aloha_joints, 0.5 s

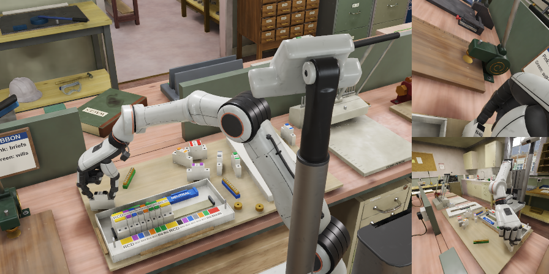R joints -26 32 83 23 47 -73, 648 398 94, 0 0 -100, 44 90 0, 30, tips 21 31 177, 21 102 178, 9 61 105, -14 57 94, -30 56 84. Torso joints 424. Base. Camera -524 566 1009, 77 -36 -53, -44 -90 -3
[-0.454, 0.560, 1.444, 0.399, 0.815, -1.267, 0.22, 0.021, 0.031, 0.177, 0.021, 0.102, 0.178, 0.009, 0.061, 0.105, -0.014, 0.057, 0.094, -0.030, 0.056, 0.084, 0.424, 0.000, 0.000, 0.000]

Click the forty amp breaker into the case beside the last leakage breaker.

[-0.455, 0.558, 1.445, 0.398, 0.816, -1.265, 0.06, 0.022, 0.040, 0.175, 0.022, 0.092, 0.177, 0.009, 0.061, 0.105, -0.015, 0.057, 0.092, -0.030, 0.056, 0.083, 0.424, 0.000, 0.000, 0.000]
